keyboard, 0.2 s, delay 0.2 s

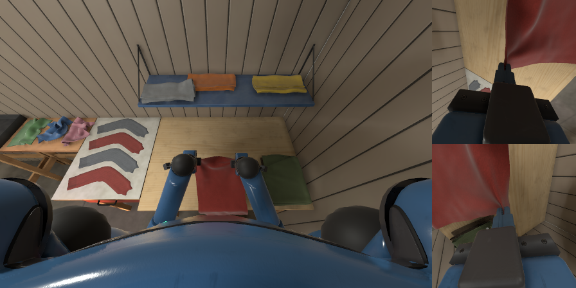R 110 660 307, 0 87 50, 0 -50 87, 4. L -109 638 308, 0 87 50, 0 50 -87, 3. Base. Head 0 58. Camera 859, 0 85 53, 100 0 0

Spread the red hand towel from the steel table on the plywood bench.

R> f8 w12 k1 x2 L> f9 w14 k1 x2
